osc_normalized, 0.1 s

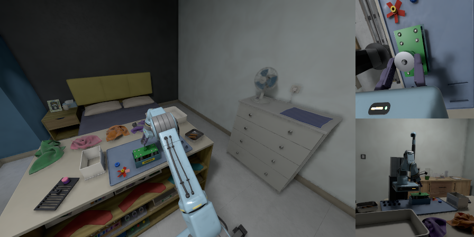R 705 9 180, 2 50 -86, 100 -4 0, 39. Base. Camera 18 138 729, 74 -44 -50, -51 -86 0

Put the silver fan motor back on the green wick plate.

[-0.001, -0.002, -0.081, 0.000, 0.000, 0.000, 0.18, 0.000, 0.000, 0.000]
